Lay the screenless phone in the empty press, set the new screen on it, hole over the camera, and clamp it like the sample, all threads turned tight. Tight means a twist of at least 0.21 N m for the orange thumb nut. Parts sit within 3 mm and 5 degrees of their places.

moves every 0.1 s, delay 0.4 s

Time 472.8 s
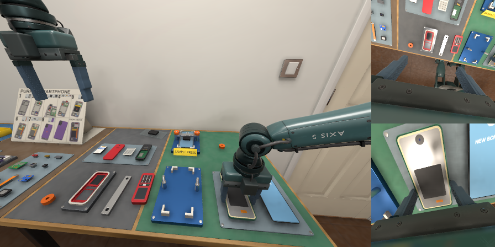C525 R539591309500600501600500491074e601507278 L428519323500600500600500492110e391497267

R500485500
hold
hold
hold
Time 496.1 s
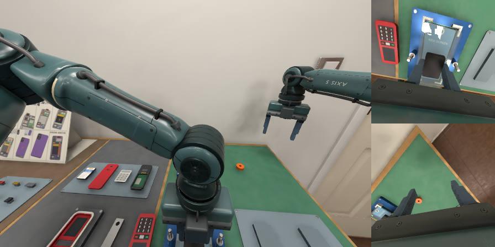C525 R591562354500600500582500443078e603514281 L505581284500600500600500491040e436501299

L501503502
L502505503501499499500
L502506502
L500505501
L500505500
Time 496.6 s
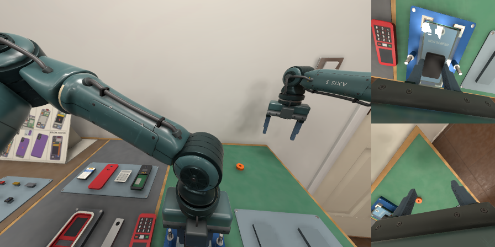C525 R591562354500600500582500443078e603514281 L505584284500600500600500492040e437502300

L500504500
L500504500
L500503500
hold
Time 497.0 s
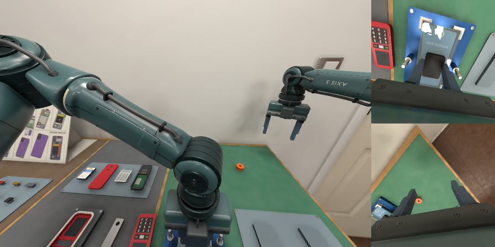C525 R591562354500600500582500443078e603514281 L505586285501600501600499492040e438503301

hold
L500501500500500500513
hold
L500501500501500500500
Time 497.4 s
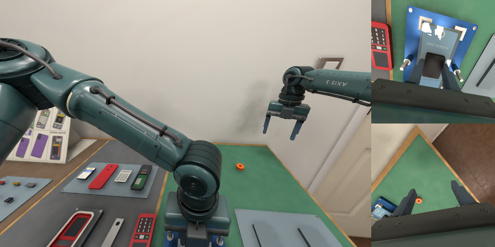C525 R591562354500600500582500443078e603514281 L505588285501600501600499492040e438503301

hold
L500498500
L500489500
L499477501500500500482e491490492
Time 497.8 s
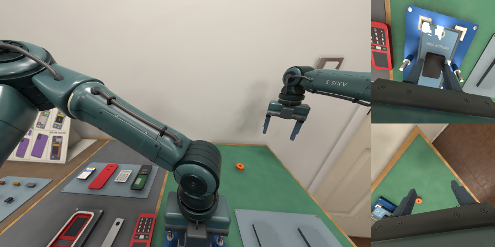C525 R591562354500600500582500443078e603514281 L505588285501600500600499492049e438504302

L492471506e482490490
L484472514e472495491
L474481524500501500500e463503494
L465492531500502500500e457510495
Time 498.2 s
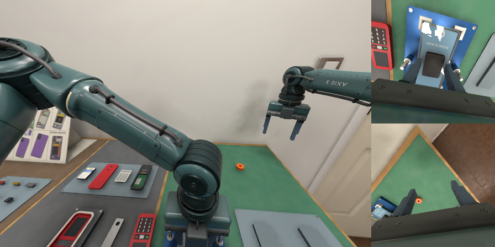C525 R591562354500600500582500443078e603514281 L505586285501600501600499492053e438503301

L460498534e455515494
L461500534500501500500e459517493
L467500529500501501500e468513493
L476500522500501501500e479509494
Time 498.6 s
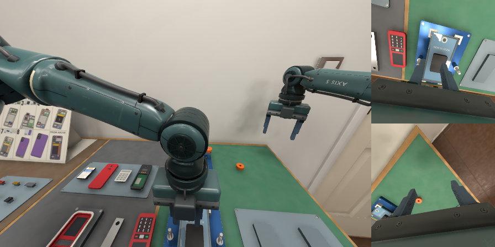C525 R591561354500600500582500443078e603514281 L499575290501600501600499492035e427500297

L487500511e490504496
L496500504
hold
hold
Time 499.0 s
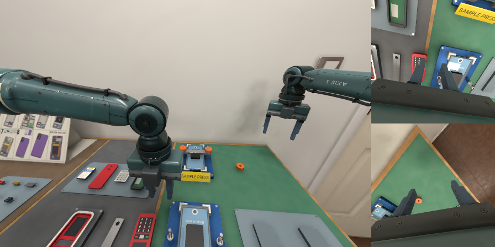C525 R591561354500600500582500443078e603514281 L483575304501600501599499490035e409507295

hold
hold
B497502500
B491507500
